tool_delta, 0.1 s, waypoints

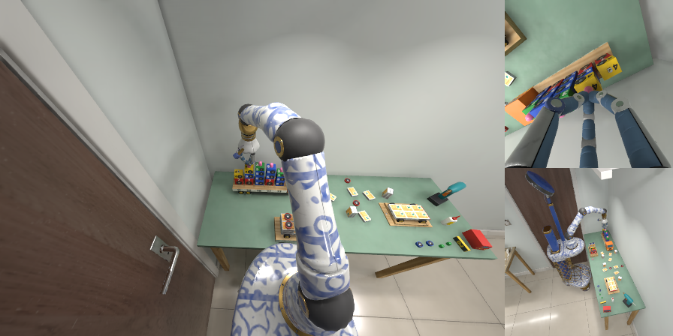R -16 581 550, -1 100 1, -47 -1 88, 0, tips 0 -8 147, 7 3 148, -6 3 148. Base. Camera 800, 0 75 66, 100 0 0

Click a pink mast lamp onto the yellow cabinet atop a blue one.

R500500500501500501500t500507496i490495494m510494494 B500501500
